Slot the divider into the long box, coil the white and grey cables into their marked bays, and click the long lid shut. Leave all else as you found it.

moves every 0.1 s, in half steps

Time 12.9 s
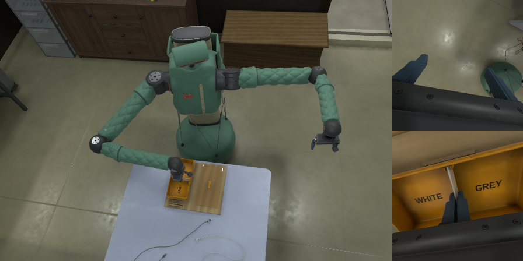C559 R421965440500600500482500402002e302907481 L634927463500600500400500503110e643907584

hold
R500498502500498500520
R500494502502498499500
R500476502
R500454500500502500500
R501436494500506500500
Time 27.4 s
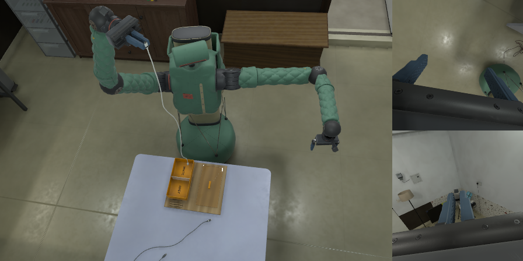C559 R437678439576500436436500424011e357794504 L633927462499600498400500501110e643907584

L495500497496496501500
L493500494496496501500e500502492
L491500494496496501500e500506492
L491500494496496501500e500502492
L492500492495494503500e500500492
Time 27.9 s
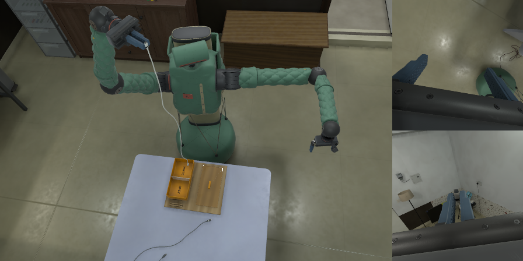C559 R437678439576500436436500424011e357794504 L631928460498600494400498497110e643908584

L490502491493494503500e499504494
L490502491493494503500e499506494
L488502489493494503500e500502492
L486502489493494503500e500502492
L486500489493494503500e500504492
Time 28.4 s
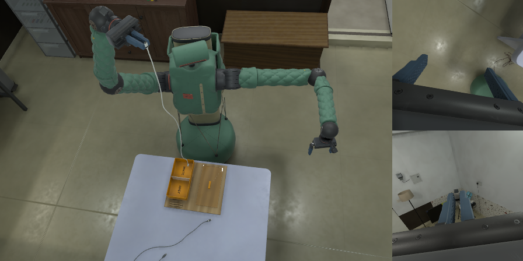C559 R437678439576500436436500424011e357794504 L629930457496599488400495492110e643911584

L486500489493494503500e499508494
L485502486491492504500
L483502484491492504500
L481502483491492504500e500504492
L479500483491492504500e500506492
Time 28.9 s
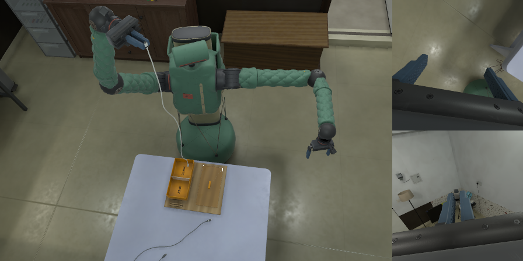C559 R437678439576500436436500424011e357794504 L625931452494598481402491485110e643913583

L479502483490492506500e498512489
L480500481490492506500e499506487
L478500480490492506500e500504492
L476500480490492506500e499508487
L474500480490492508500e498510489
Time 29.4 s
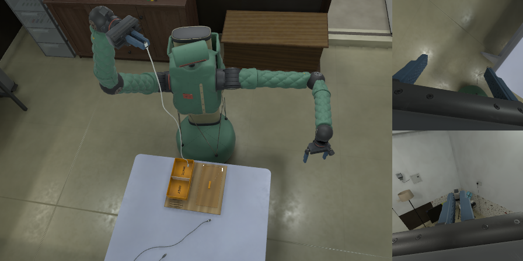C559 R437678439576500436436500424011e357794504 L619932447491596472404484479110e642917581

L472500479488492509500e498508489
L470498479490492508500e499508487
L469496476490492508500e499508485
L467494474488490509500e499504487
L467496476487490511500e498506489
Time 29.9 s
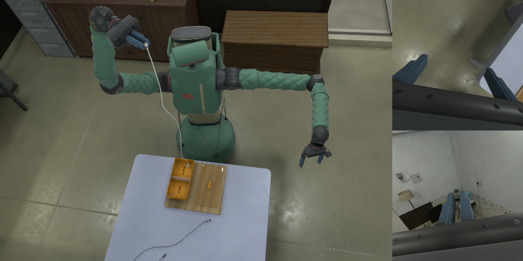C559 R437678439576500436436500424011e357794504 L612933440486591462407474473110e642921579

L463494475489492512500e498510483
L463494475489492512500e497510479
L461492472489492512500e498510483
L459490472489492512500e498506481
L455488473489492512500e497508477
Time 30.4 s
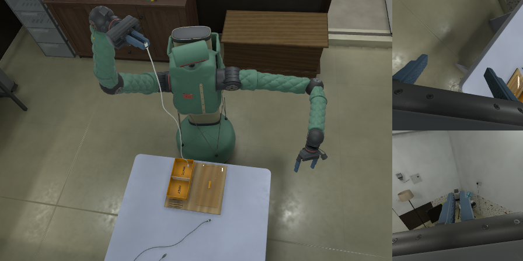C559 R437678439576500436436500424011e357794504 L602932432479585452413461469110e641925575

L455486473489494514500e497508479
L455486473489494514500e497508479
L451484472488492516500e497506479
L451482474488494516500e496506474
L449480474488494516500e496506474
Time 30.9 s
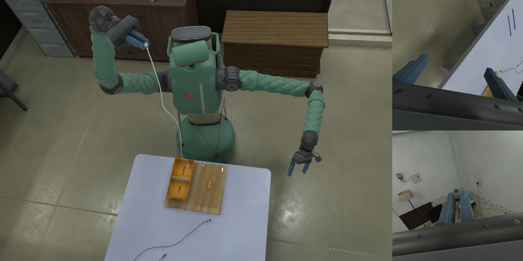C559 R437678439576500436436500424011e357794504 L590928424472577443421447469110e640928570

L447480473488494516500e496508474
L442478474490494516500e496506472
L442476476490496518500e495508470
L440472476490496518500e495508470
L441472478490496518500e493510470
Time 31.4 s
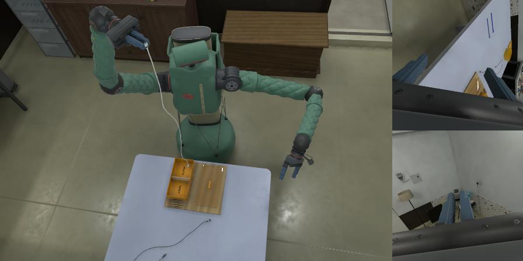C559 R437678439576500436436500424011e358794504 L575923417464566435432433470110e639929564

L441472480492498519500e491512467
L439472480492498519500e490512463
L437470479492498519500e491508461
L436468483491498521500e490514465
L436466485493498521500e488514462
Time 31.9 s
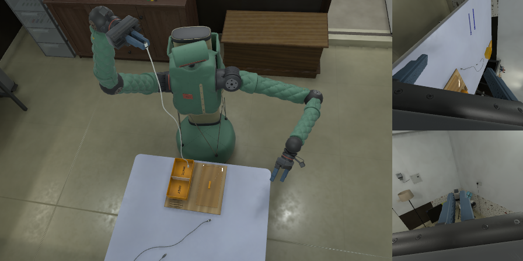C559 R437678438576500436436500424011e357794504 L559916411455554429445420474110e637930556

L433466486493500519500e489510460
L431464486493500519500e489506458
L433464488495500521500e489506460
L434464491495502521500e487506460
L432462494495504519500e489500460
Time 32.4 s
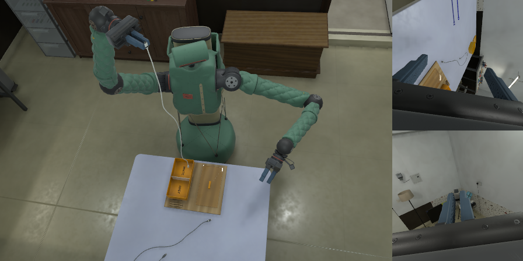C559 R437678439576500436436500424011e357793504 L542908407446542427461411478110e635929547

L431460496495504519500e489498460
L431458498495504519500e489496460
L433462499495504519500e487498460
L432460501497504520500e489494460
L433462505498504518500e490488463
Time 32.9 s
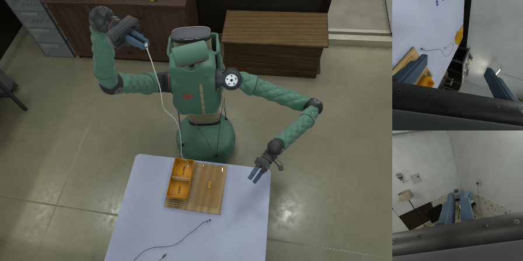C559 R437678438576500436436500424011e357793504 L524898406437530428477405481110e633927538

L430462508500506518500e490486463
R497496505 L432466509500508518500e490490465
L434470509502508519500e488490464
L431472513502508519500e488488464
L431476515504508517500e488484464
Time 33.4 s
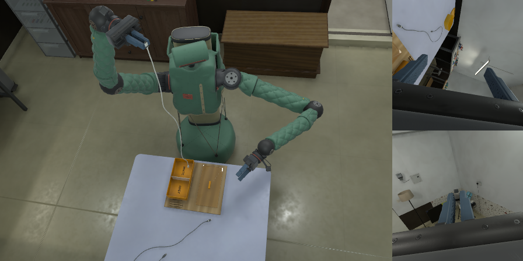C559 R437678439576500436436500424011e358793504 L506891408428519433492402481110e631922529

L432480517506508518500e489482467
L434482517506508518500e487480466
L436486520508510516500e487480466
L438488520508510516500e489476469
L439490523508510516500e485478468
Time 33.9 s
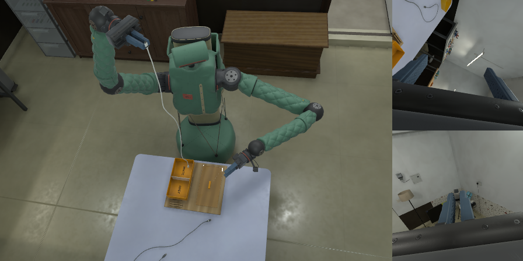C559 R437678439576500436436500424011e358793504 L490888413421512440505404474110e628915522

L441490523509510514500e486476470
L443492524511510513500e486474470
L443492526511508513500e486472470
L447494526511508513500e488476473
L453494526510508511500e491474477
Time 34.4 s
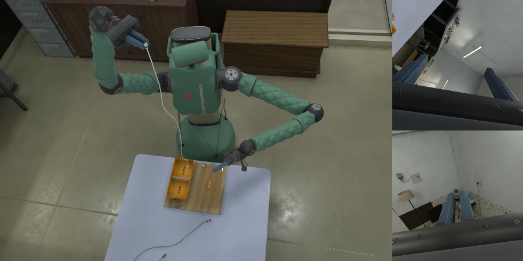C559 R437678439577500436436500423011e358793504 L476887418415507448515408464110e626908515

L455496526512510511500e489470477
L457496527512510511500e490468479
L457498527512508511500e489468479
L459498525512508509500e489468479
L463498524510508509500e490468479
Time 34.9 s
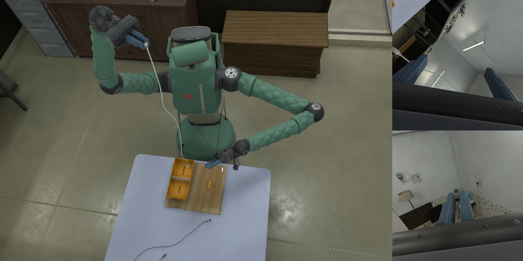C559 R437677439576500435435500424011e358793504 L466887424411504455520414453110e624900511

L467500525511506507500e491464486
L469498528511506507500e489466485
L469500528511508507500e487466487
L471502526511508507500e487464487
L472500522511506507500e486464489
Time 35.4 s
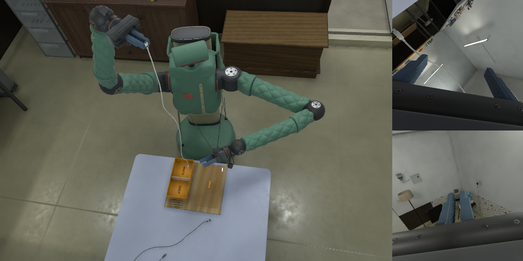C559 R437677439576500435435500424011e357793504 L460887429408502461522421443110e622891509

L474502523511504507500e489468487
L476502523511504505500e490470489
L480500522511504505500e488468491
L480500522509504504500e490470491
L481502520509504504500e488472491
